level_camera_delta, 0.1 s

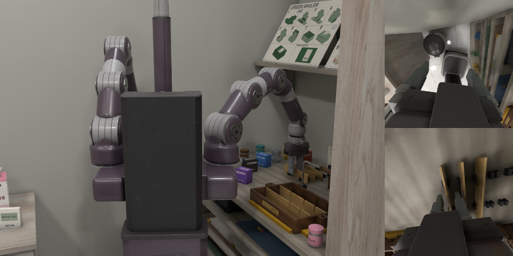R 432 574 1682, -1 100 -1, 93 1 36, 30. L -260 472 1696, 0 100 0, 100 0 2, 94. Base. Camera 605, 0 22 97, 100 1 0

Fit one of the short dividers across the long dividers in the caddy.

R500500500501500499470 L500500500 B500500500
